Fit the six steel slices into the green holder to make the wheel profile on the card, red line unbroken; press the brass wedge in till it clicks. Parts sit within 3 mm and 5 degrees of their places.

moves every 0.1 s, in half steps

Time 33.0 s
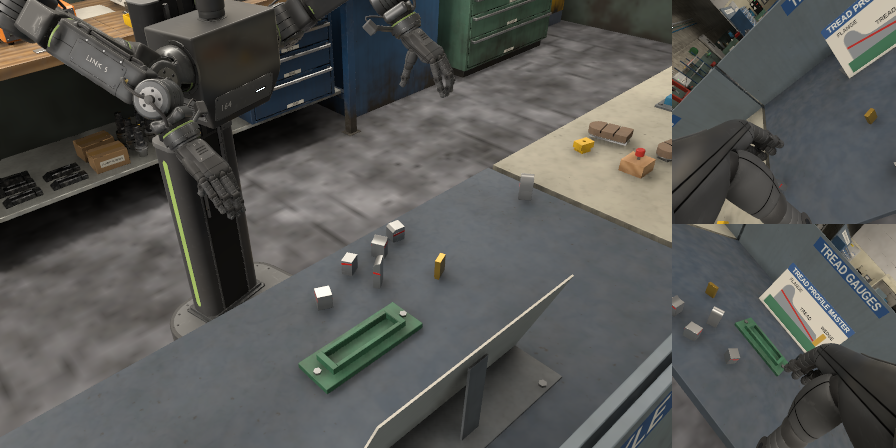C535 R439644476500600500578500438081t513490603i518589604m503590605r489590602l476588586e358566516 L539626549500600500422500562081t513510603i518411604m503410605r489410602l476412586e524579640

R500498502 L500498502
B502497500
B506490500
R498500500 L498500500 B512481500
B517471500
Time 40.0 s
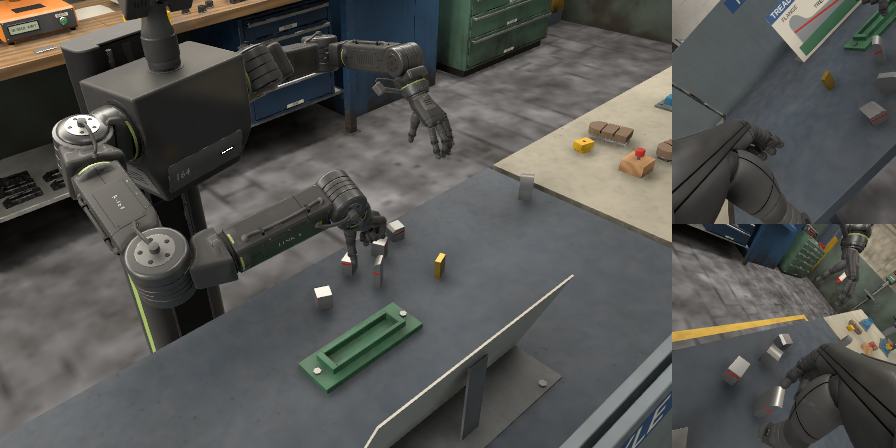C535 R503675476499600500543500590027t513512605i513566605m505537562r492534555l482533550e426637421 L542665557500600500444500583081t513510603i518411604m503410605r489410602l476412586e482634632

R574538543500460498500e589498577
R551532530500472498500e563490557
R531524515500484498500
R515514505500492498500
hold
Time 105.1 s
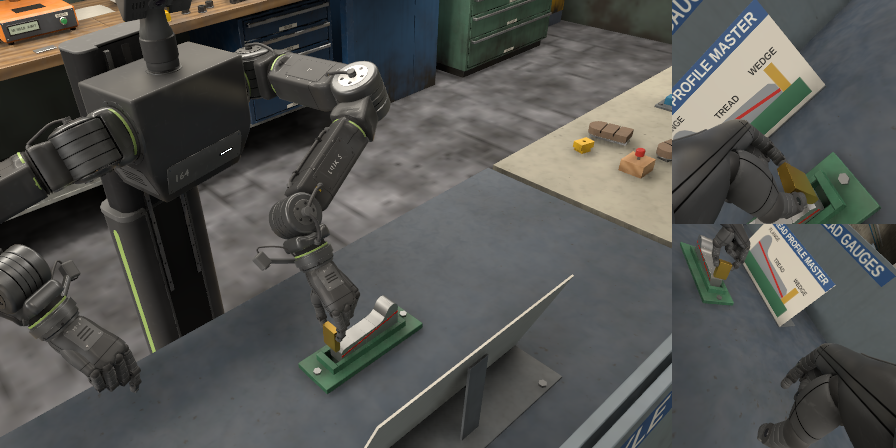C535 R411665392500600501593500464027t513512605i512567606m505537562r492534555l482533550e324631433 L487680427499600500436500577015t513481604i513444605m505462553r491465547l482465543e504612511

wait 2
L499498504
hold
L499502504498502498500
L499508504
L499518504
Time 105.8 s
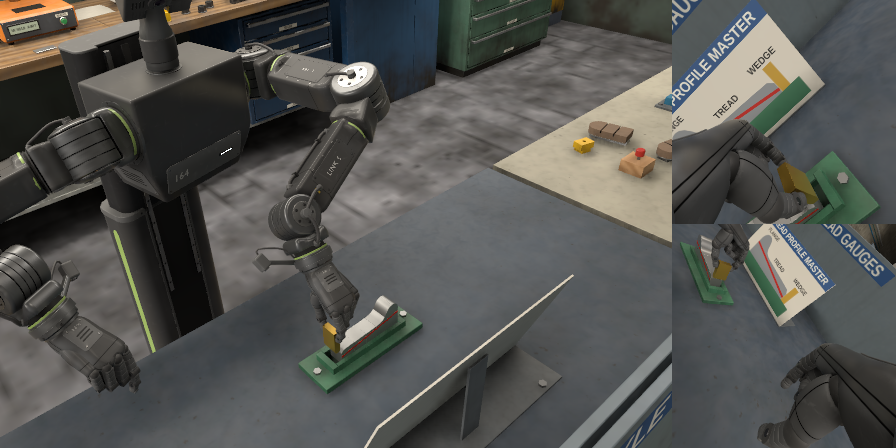C535 R411665392500600501593500464027t513512605i512567606m505537562r492534555l482533550e324631434 L487681427500600500437500577015t513481604i513444605m505462553r491465547l482465543e504612511

L499528504500502498500
L501532504
L501532504
L500526502
L500522502
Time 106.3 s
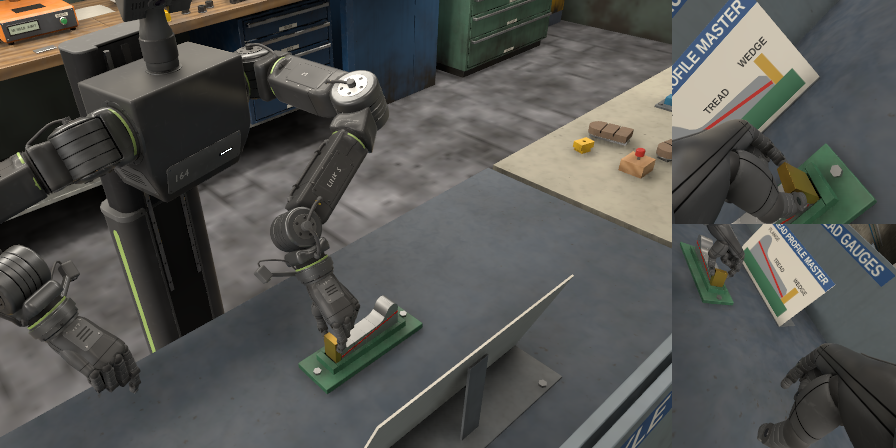C535 R411665392500600501593500464027t513512605i512567606m505537562r492534555l482533550e324631434 L487687428501600500437501578015t513481604i513444605m505462553r491465547l482465543e503616511

L500514502
L499508504
hold
hold
hold
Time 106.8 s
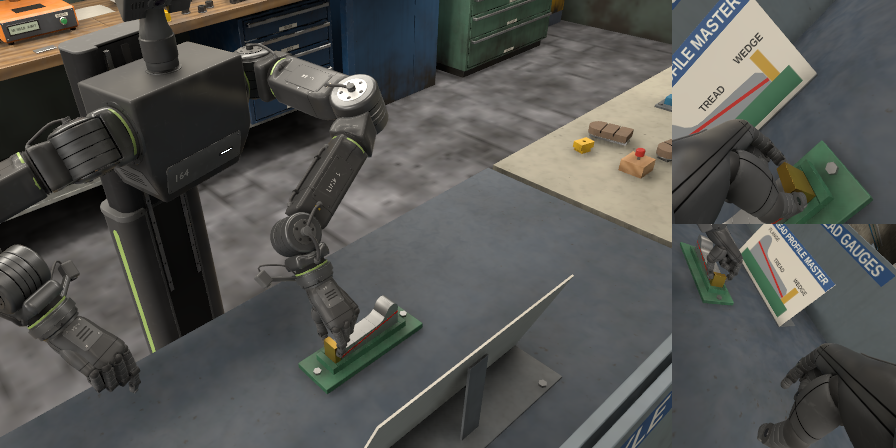C535 R411665392500600501593500464027t513512605i512567606m505537562r492534555l482533550e324631434 L487689428501600500438501578015t513481604i513444605m505462553r491465547l482465543e503618510

Lt501487497i501512496r500499500
L499496504t500496499i500504499
L499494504t500501500i500499500r500501500
L500490502t500501500i501499500r500501500
L500478502t500502500i501499500e498480500
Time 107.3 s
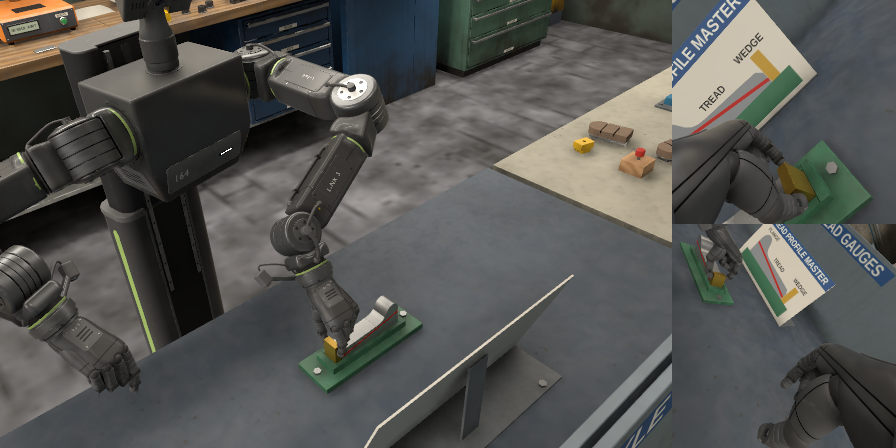C535 R411665392500600501593500464027t513512605i512567606m505537562r492534555l482533550e324631433 L487689428501600500437501578018t513483604i513442605m505462553r491465547l482465542e503617510

L500466502t500502500i500498500
L505464497t500505500i500494500m500500501r500500501l500500501
L511470488t500506500i500492500m500501505r500501503l501502502
L517482479t500503500i500494500m500501506r500499504l500501503
L520492474m500501506r500501505l501502503e492520490
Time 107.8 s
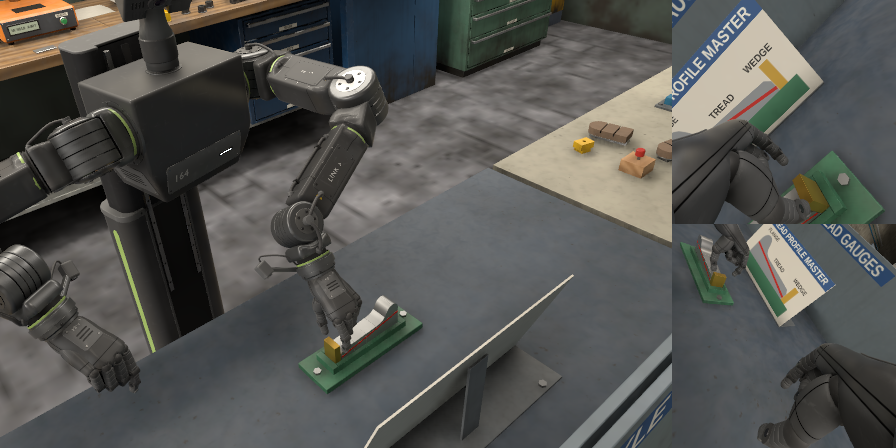C535 R411665392500600501593500464027t513512605i512567606m505537562r492534555l482533550e324631433 L489683426501600500437501578027t513489604i513434605m505463558r492466550l482466545e503614510

L517504479m500500504l500501504e495526495
L511512488m500500503r500500502e497530495
L505516497r500500502l500500502e497532495
L502516500e498532498
L500516502r500500502l501500501e501530504
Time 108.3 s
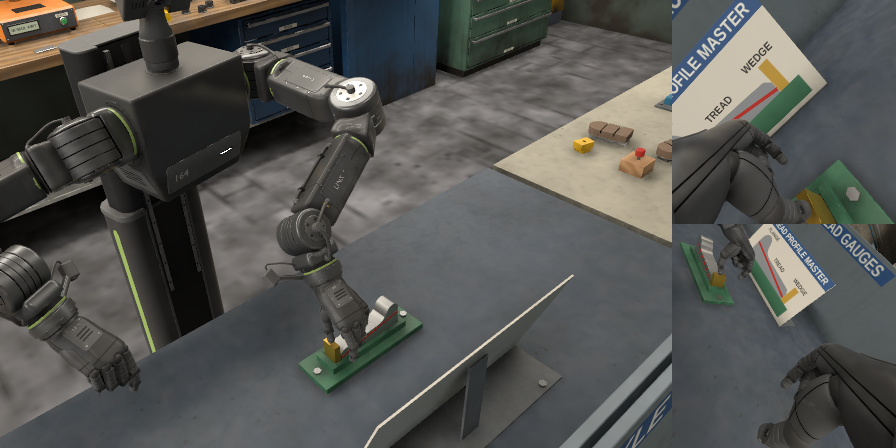C535 R411665392500600501593500464027t513512605i512567606m505537562r492534555l482533550e324631434 L491685423501600500437500578028t513489604i513434605m505464562r492466554l482467549e502619509

Re502500498 L500520502l501500501e500530502
L502524502l500500501
L503526503t500497500
hold
Lt500497501
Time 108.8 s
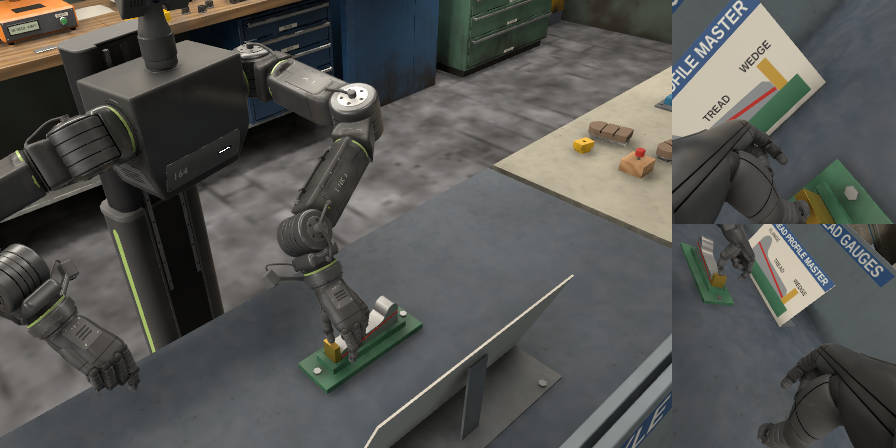C535 R411664392501600501593500464027t513512605i512567606m505537562r492534555l482533550e324631433 L491685423500600501438499578027t512488604i513434605m505464562r492466555l482468550e502622510

L502524502
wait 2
L500518502
L499510504497498497500t500498502
L499500504
L499492504t501498501i500502500
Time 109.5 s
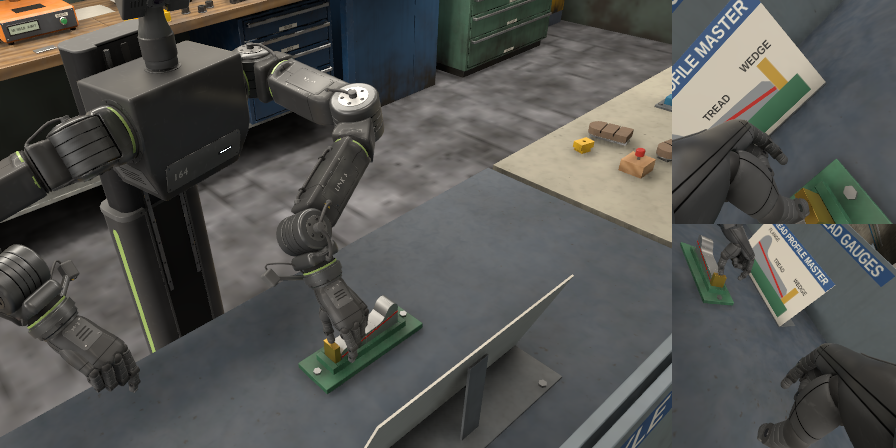C535 R411665392500600501593500464027t513512605i512567606m505537562r492534555l482533550e324631433 L490685423499600501437499578025t512487605i513434605m505464562r492466555l482468550e503622510

L493488511t501496499i500505499
L487486520t501499499i500502500
L479492528
L478502532
L482516525
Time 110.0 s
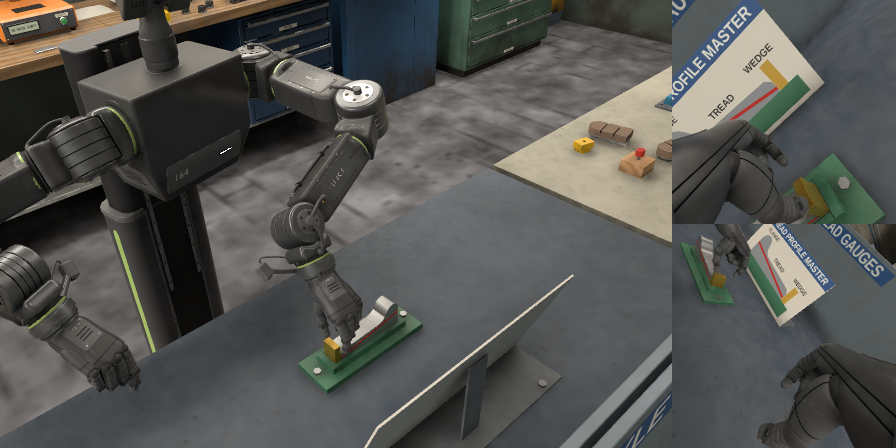C535 R411664392500600501593500464027t513512605i512567606m505537562r492534555l482533550e324631434 L488684426501600499437501578023t513485604i513436605m505464562r492466555l482468550e505621512

L490524516t500498500i500503500
L496526507t500495500i500505500
L497522503i500505500
L499514504t500496500i500505500
Lt500496500i500505500
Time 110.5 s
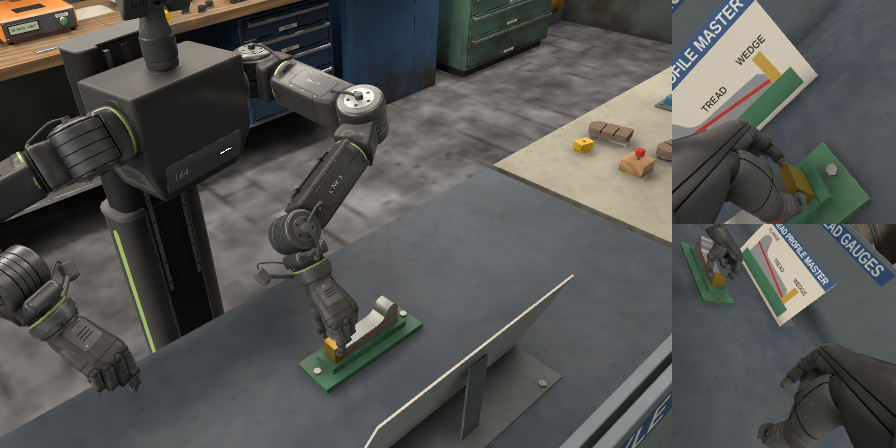C535 R411665392500600501593500464027t513512605i512567606m505537562r492534555l482533550e324631434 L487688428501600500437501578017t513481605i513441606m505464562r492466555l482468550e505623512

Lt500498499i500503499
L500502502t500495499i501506499m500500498r500500498l501499499
Lm500500497l501500498
Lt500494499i500507499r500500497l501500498
L499498504m500500497l500500498
Lr500500498l500500498
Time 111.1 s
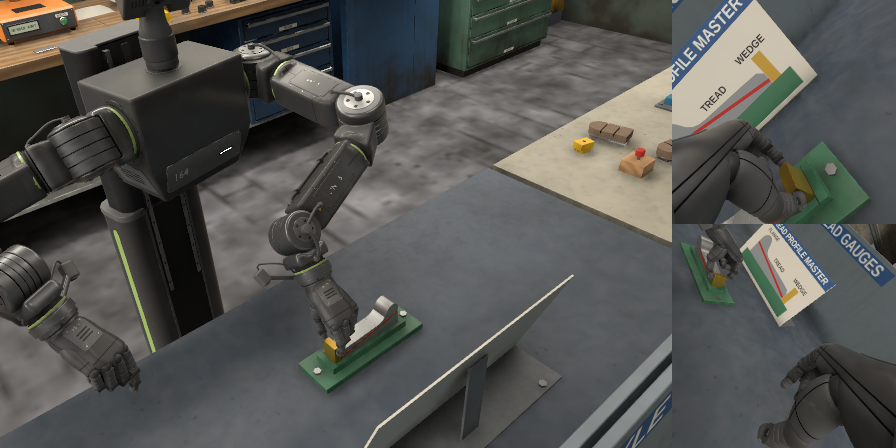C535 R411665392500600501593500464027t513512605i512567606m505537562r492534555l482533550e324631434 L487688428501600500437501578015t513480604i512442606m506464558r492466552l482467547e505624512

L502494502m500500498r500500498
L502492502
Lm500499498r500499498l500499499
L499492504
hold
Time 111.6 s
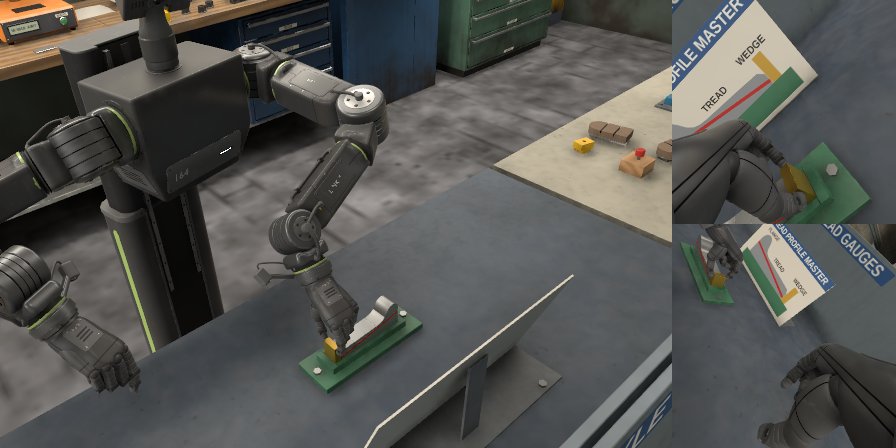C535 R411665392500600501593500464027t513512605i512567606m505537562r492534555l482533550e324631434 L487688428501600500437501578016t513481604i512442606m506463556r492465550l482466545e505623512

hold
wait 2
L500494502t500497499i501503499
Lt500501500i500501500e497490495
L500492502i500499500
L499490504t500501500i500498500
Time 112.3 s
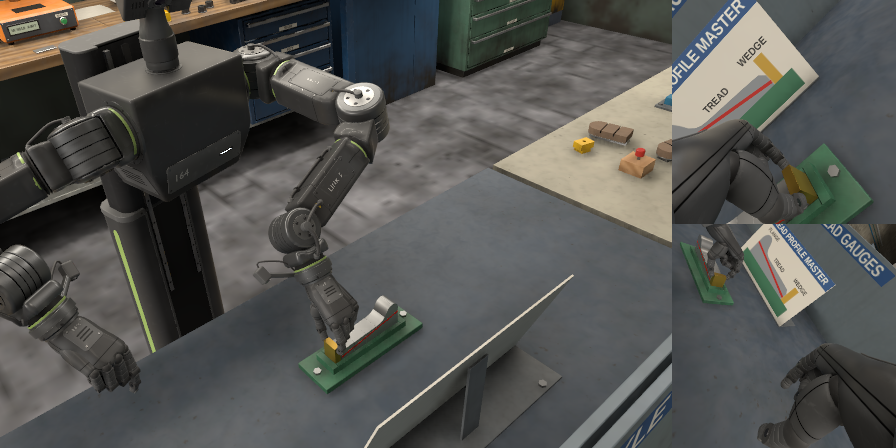C535 R411665392500600501593500464027t513512605i512567606m505537562r492534555l482533550e324631434 L487687428501600499437501578018t513482604i512441606m506463556r492465550l482466545e505622512

L498484508t500502500i500497500
L501474515502500500500t500503500i500497500
L501458531t500506500i500493500m500501503r500500502l500500501
L499444551t500504500m500501504r500501504l500501502
L498432573i500497499m500500505l501502503
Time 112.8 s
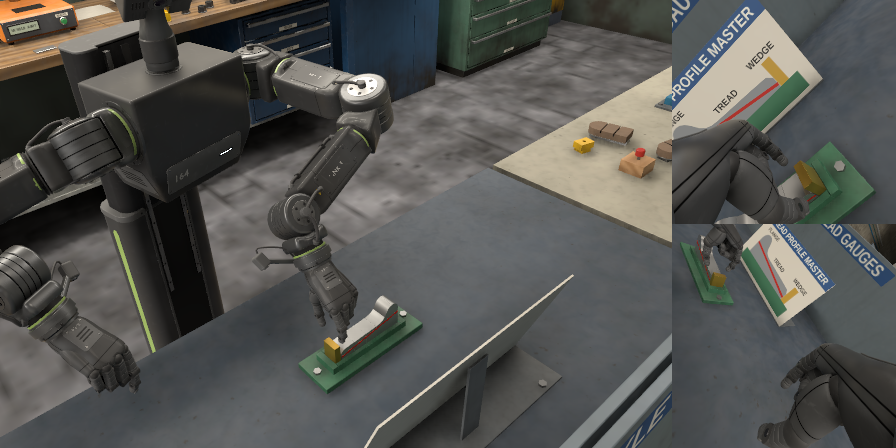C535 R411665392500600501593500464027t513512605i512567606m505537562r492534555l482533550e324632433 L487681432501600500437500577026t513487604i512434606m506464558r492466552l482467546e508618515

L497426587r500500503e540436560
L498430590m500500503r500500502l500500501e532416560
L498438584l500500501e517402553
L497454567e503410540
L497466549r500500501l500500501e497424530
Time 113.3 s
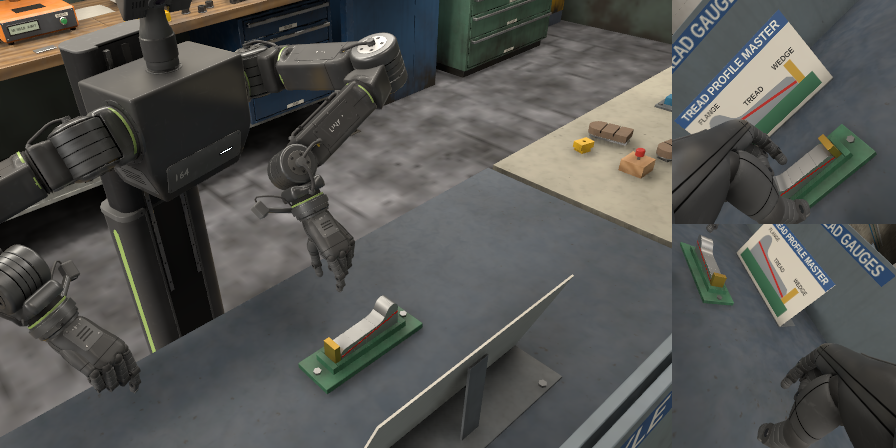C535 R411665392500600501593500464027t513512605i512567606m505537562r492534555l482533550e324631434 L486667448501600499437501578027t513488604i512433605m506464562r492466555l482468549e513602527

L499480531e496452518
Ll500499501e496474507
hold
hold
hold
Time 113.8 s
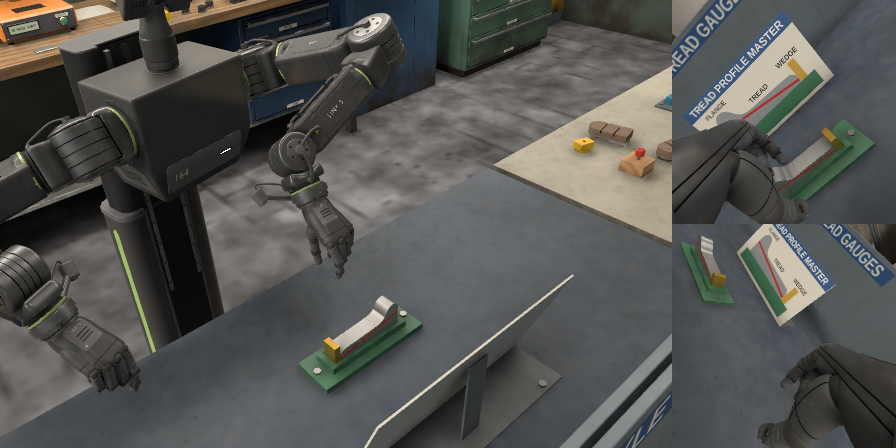C535 R411665392500600501593500464027t513512605i512567606m505537562r492534555l482533550e324631433 L486665452500600500437500578027t513488604i512433605m506464562r492466556l482467550e513595529

hold
hold
hold
hold
hold
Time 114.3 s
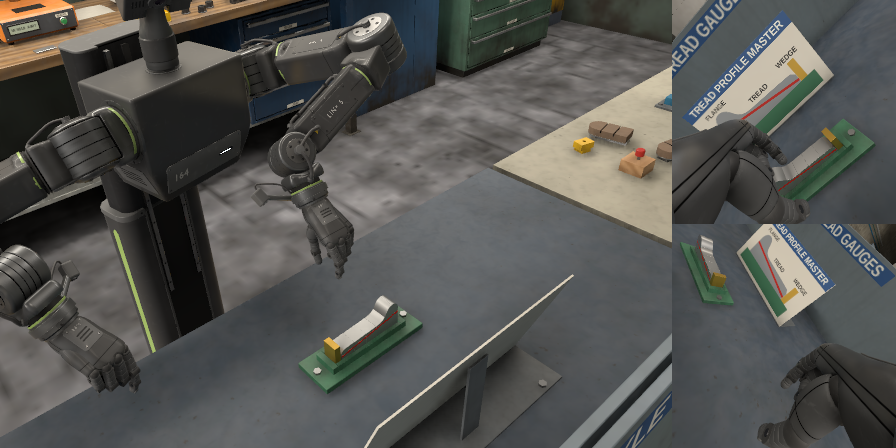C535 R411665392500600501593500464027t513512605i512567606m505537562r492534555l482533550e324631434 L486665452500600500437500578027t513488604i512433605m506464562r492466556l482467550e513595529

hold
hold
hold
hold
hold
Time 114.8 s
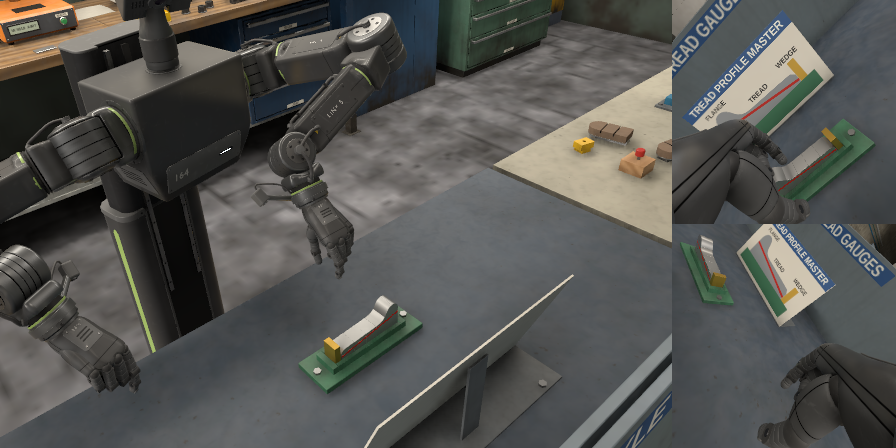C535 R411665392500600501593500464027t513512605i512567606m505537562r492534555l482533550e324631434 L486665452500600500437500578027t513488604i512433605m506464562r492466556l482467550e513595529

done
